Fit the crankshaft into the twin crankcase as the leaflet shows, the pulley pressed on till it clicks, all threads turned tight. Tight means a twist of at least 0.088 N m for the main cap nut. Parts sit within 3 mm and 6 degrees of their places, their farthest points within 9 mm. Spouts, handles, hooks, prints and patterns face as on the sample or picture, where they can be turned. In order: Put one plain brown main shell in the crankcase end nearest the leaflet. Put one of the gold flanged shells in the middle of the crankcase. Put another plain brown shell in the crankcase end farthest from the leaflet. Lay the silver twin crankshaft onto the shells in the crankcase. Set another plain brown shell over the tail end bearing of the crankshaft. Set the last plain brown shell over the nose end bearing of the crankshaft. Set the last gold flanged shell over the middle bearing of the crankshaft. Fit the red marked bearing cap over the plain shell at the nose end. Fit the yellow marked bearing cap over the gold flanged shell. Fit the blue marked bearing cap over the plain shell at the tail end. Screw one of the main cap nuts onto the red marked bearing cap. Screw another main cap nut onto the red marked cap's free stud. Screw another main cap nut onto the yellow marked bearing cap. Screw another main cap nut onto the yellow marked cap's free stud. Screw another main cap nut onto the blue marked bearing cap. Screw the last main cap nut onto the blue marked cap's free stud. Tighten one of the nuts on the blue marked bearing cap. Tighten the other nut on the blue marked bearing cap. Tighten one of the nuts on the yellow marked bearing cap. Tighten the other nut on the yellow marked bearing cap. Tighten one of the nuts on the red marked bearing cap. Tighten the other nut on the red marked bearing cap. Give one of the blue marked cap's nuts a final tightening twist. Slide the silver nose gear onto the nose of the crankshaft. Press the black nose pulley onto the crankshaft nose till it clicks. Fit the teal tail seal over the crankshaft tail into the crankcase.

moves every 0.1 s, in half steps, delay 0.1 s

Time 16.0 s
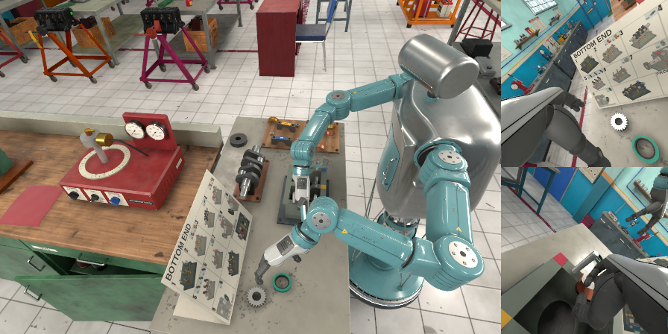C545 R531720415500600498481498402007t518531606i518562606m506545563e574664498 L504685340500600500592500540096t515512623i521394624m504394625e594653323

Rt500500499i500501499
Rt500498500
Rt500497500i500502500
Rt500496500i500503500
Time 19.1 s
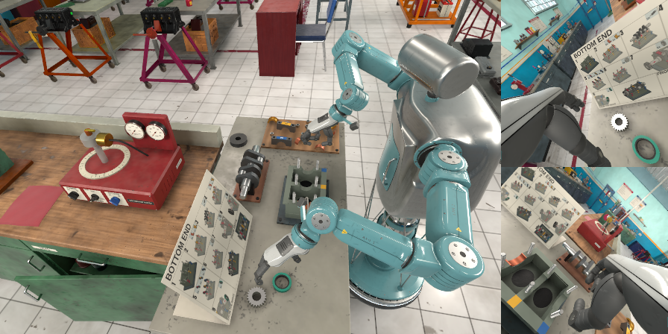C545 R548680458499600499402499520021t517522606i517572608m506543574e583618524 L504685340500600500592500540096t515512623i521394624m504394625e594652323

R534526586502570498500e509490513
R537530592502570496500e513486515
R539534595502570496500e512492525
R541540601500570498500
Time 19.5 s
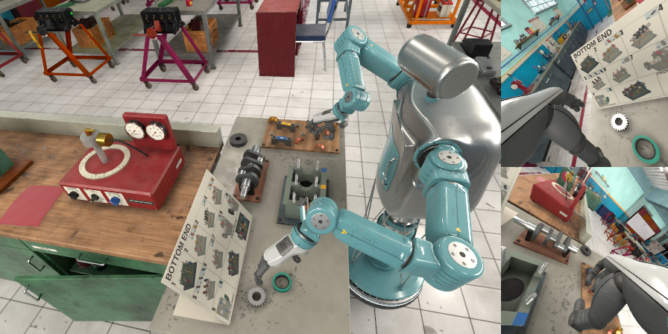C545 R556685477499600499425500566021t517522606i517572608m506543574e586615528 L504685340500600500592500540096t515512623i521394624m504394625e594652323

R542544605500568498500
R544548607502562498500
R544550607502556496500
R544552607500550498500e523526569
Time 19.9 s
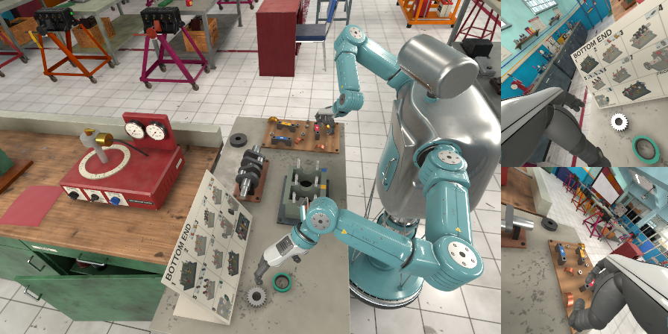C545 R564694499499600500463500593021t517522606i517572608m506543574e588618539 L504685340500600500592500540096t515512623i521394624m504394625e594652323

R542552607500546498500e531526572
R544550605502540498500
R542550605502532498500
R542552605500526500500e558548586
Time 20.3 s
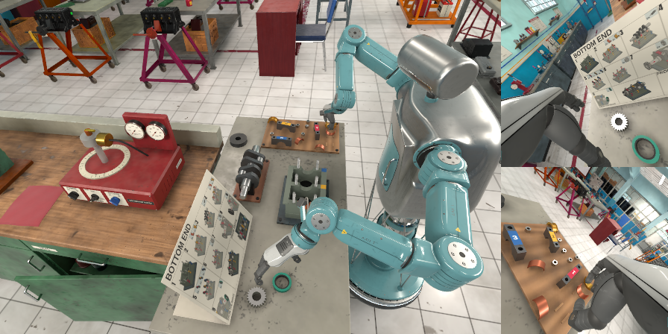C545 R574705522500600500494500600021t517522606i517572608m506543574e594624554 L504685340500600500592500540096t515512623i521394624m504394625e594653323

R542552605500522500500
R541550601502516500500
R539544593502510500500e585560570
R529534574502506500500e581558560
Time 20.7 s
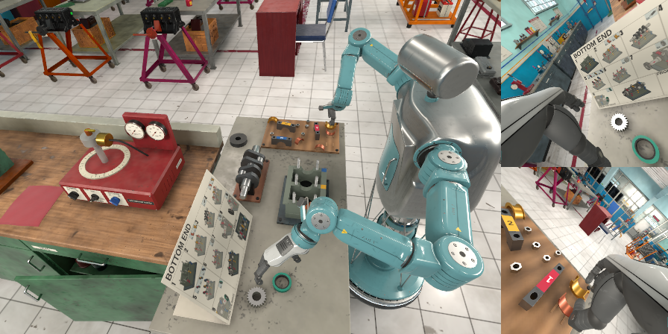C545 R582716544500600499508501600021t517522606i517572608m506543574e609634572 L504685340500600500592500540096t515512623i521394624m504394625e594652323

R522524553e565550537
R510512527502502500500
hold
hold
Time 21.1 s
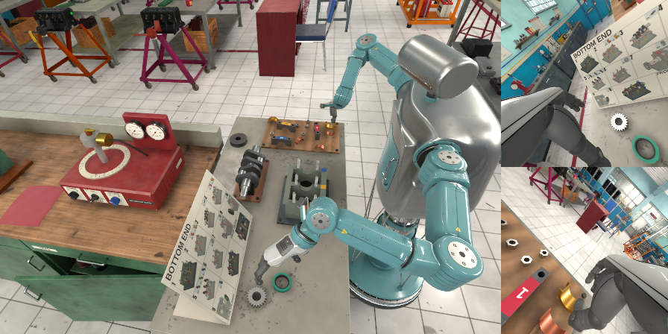C545 R586720554500600500511500599021t517522606i517572608m506543574e622644581 L504685340500600500592500540096t515512623i521394624m504394625e594653323

hold
hold
R500512500e500514502
R502526500498502500500e502528504
R502532502
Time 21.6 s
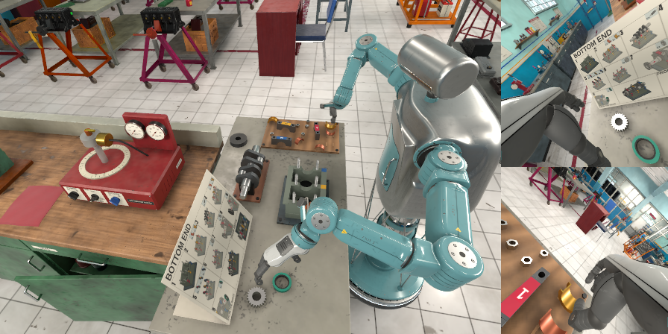C545 R586721554500600500511500599021t517522606i517572608m506543574e622645581 L504685340500600500592500540096t515512623i521394624m504394625e594652323

R500530502
R500530500
R500530498e494528498
R500530500
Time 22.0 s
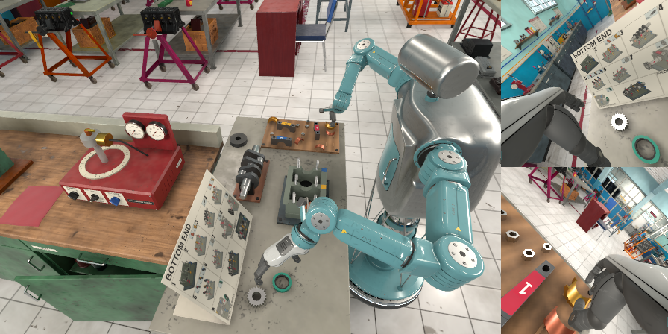C545 R586728554500600500512500599021t517522606i517572608m506543574e621649581 L504685340500600500592500540096t515512623i521394624m504394625e594652323

R500528500
R500526500
R500524500t500503500i500497500
R500516500t500505500i500495500
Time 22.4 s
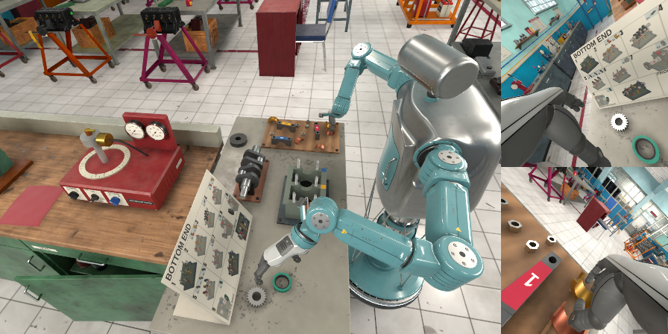C545 R586734554500600499512501599021t517522606i517572608m506543574e620654581 L504685340500600500592500540096t515512623i521394624m504394625e594652323

Ri500495500
R500502500i501495500e502508500
Ri501495500
Rt501502500i501495500
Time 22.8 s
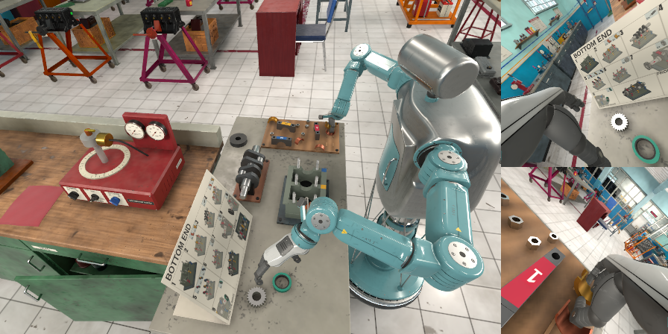C545 R586736554500600500512500599014t517526606i517567608m506543574e620655581 L504685340500600500592500540096t515512623i521394624m504394625e594652323

Rt500499500i500499500
Rt500502499i500498499m500500498
Rt500505497i500495497m500500497
Rm500500497
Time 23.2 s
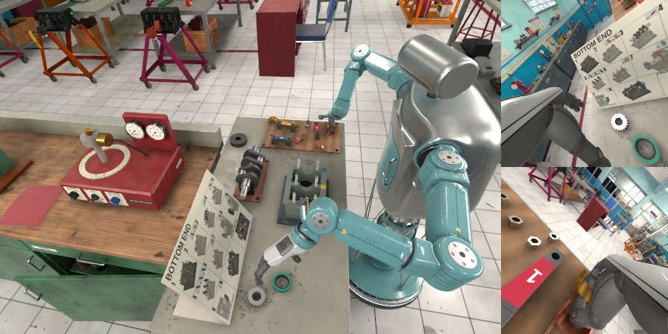C545 R586736554500600500512500599014t517525607i518565607m506543574e620655581 L504685340500600500592500540096t515512623i521394624m504394625e594653323

Rt501507498i501493498m500500497
Rm500500497
Rm500500497
R500498500m500500497
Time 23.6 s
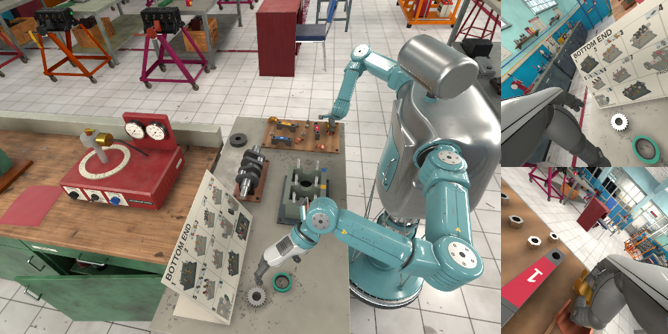C545 R586736554500600500512500599012t517527607i518565607m506543570e620655581 L504685340500600500592500540096t515512623i521394624m504394625e594653323

R500488500
R500472498m500500497
R500448496502496500500
R497426492500494500500t500507497m500500497
